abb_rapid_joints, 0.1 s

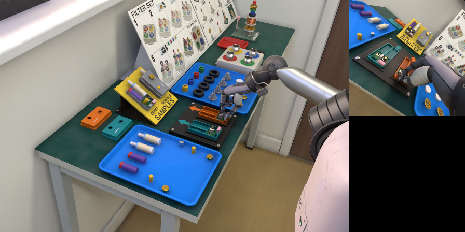R joints 129 137 62 110 -96 -66 -9, 298 -473 45, 6 24 -97, 98 -21 1, 0, tips 13 31 104, 14 47 105, 5 37 57, -8 35 50. Torso joints 729. Base. Camera 259 443 697, 17 -78 -60, -96 -26 6
MoveAbsJ [129.5,136.9,62.4,109.6,-96.4,-65.5,-8.6], vmax, fine, tool0;
g_MoveTo 0.0;
Set_thumb [12.8,30.8,104.4];
Set_index [13.6,47.4,105.5];
Set_middle [5.1,37.0,56.8];
Set_ring [-8.4,34.7,50.1];
Set_torso [728.8];
Set_base [0.0,0.0,0.0];

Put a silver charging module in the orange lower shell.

MoveAbsJ [129.4,137.1,62.1,109.4,-96.4,-65.2,-9.0], vmax, fine, tool0;
Set_thumb [13.6,36.5,102.4];
Set_index [14.2,41.7,103.5];
Set_middle [5.0,36.8,57.0];
Set_ring [-8.4,34.2,50.8];
Set_base [-0.1,-0.2,0.0];
